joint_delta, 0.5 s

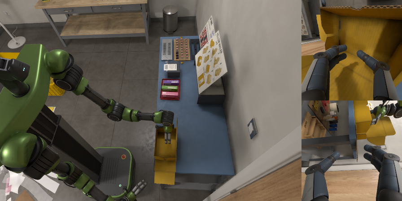R joints 33 -13 79 53 -66 -101, 447 -201 784, 71 70 -3, 3 2 100, 58, tips 0 -38 145, 12 37 146, -12 37 146. L joints -10 24 76 -9 -102 -82, 606 72 882, -1 -51 -86, 1 86 -51, 24, tips 0 21 146, 12 -20 147, -12 -20 146. Torso joints 667. Base. Camera 620 -424 2155, -10 54 -83, 100 4 -9

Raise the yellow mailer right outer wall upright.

R499504486498508494501t500500500i500500500m500500500 L500500500500500500501t500500499i500501500m500499500 B500500500
